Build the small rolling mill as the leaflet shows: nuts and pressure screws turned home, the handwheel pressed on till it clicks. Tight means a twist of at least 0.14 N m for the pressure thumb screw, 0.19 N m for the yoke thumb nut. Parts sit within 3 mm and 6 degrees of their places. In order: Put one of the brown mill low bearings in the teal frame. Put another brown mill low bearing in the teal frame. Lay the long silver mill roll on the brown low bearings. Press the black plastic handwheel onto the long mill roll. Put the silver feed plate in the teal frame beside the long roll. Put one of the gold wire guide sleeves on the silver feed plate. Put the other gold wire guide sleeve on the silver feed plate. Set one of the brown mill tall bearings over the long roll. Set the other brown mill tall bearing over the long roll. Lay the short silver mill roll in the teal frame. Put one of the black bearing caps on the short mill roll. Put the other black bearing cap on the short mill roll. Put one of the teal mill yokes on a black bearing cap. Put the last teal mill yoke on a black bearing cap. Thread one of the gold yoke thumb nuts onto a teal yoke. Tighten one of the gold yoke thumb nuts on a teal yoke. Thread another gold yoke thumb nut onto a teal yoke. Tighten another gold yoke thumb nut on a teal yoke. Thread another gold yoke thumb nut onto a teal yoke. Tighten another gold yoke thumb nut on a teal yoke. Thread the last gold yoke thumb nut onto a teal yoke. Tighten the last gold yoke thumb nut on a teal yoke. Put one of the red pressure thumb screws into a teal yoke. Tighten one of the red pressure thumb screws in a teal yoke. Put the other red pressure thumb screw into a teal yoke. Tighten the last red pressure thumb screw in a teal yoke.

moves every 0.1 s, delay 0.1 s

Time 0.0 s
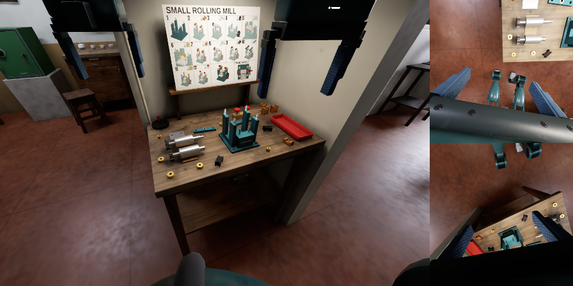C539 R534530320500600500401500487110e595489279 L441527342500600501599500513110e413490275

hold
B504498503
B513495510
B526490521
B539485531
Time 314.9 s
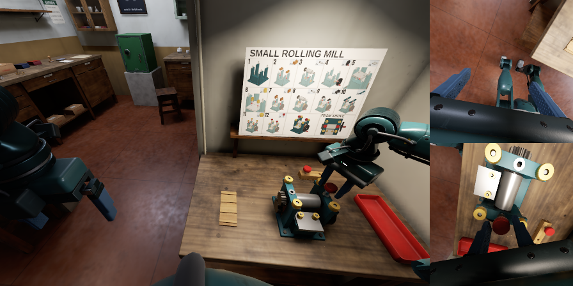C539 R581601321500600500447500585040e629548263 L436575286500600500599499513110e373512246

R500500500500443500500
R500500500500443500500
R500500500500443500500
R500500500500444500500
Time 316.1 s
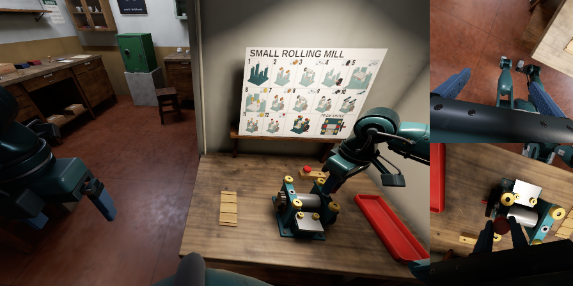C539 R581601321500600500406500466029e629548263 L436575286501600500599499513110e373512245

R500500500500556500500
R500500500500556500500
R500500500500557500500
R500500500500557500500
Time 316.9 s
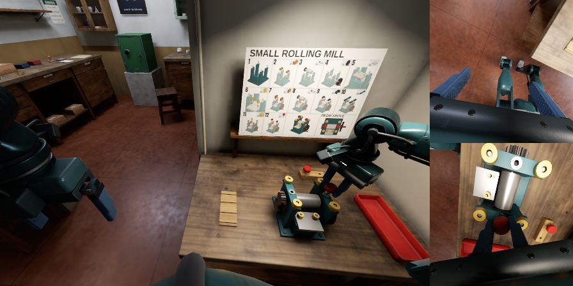C539 R581601321500600500471500596029e629548263 L436575286500600500599499513110e373512246

R500500500499557500500
R500500500500557500500
R500500500499556500500
R500500500499557500500
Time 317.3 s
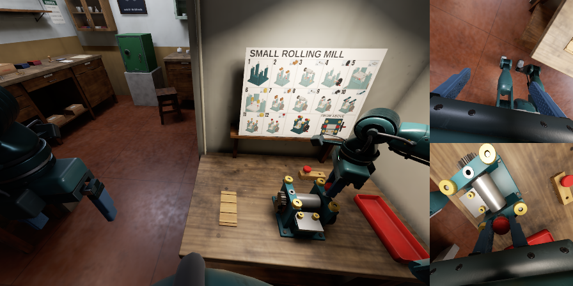C539 R581601321500600500550500586029e629548263 L436575286500600500599499513110e373512246

R500500501500557500500
R500500501500557500500
R500500501499556500500
R500500500499557500500
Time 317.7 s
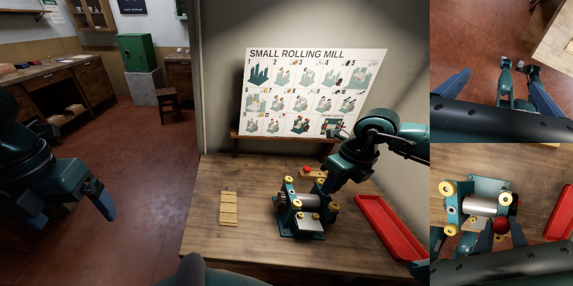C539 R581601321500600500598500522029e629549263 L436575286501600500599499513110e373512246

R500500500500557500500
R500501501500557500500
R500501501500557500500
R500501501500556500500
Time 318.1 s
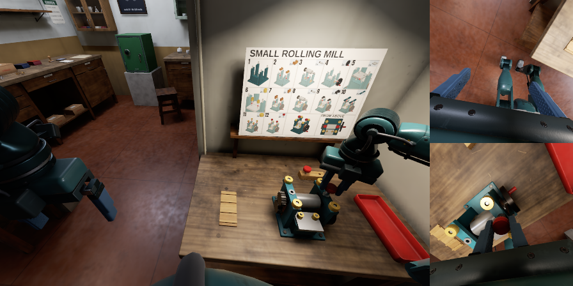C539 R581601321500600500582500443029e629549263 L436575286501600500599499513110e373512246

R500501501500557500500
R500501500500557499500e500497502
R500501500500557500500
R500501500499556500500
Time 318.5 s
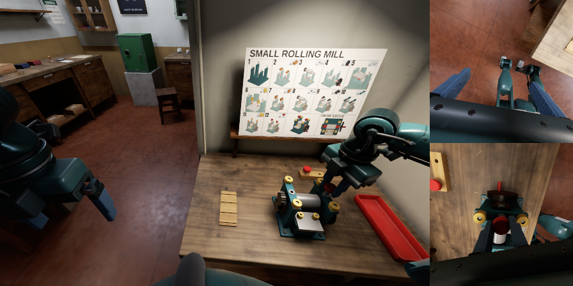C539 R581601321500600500514500401029e629548263 L436575286501600500599499513110e373512246

R500501500499551500500
R500501500500532500500
hold
hold
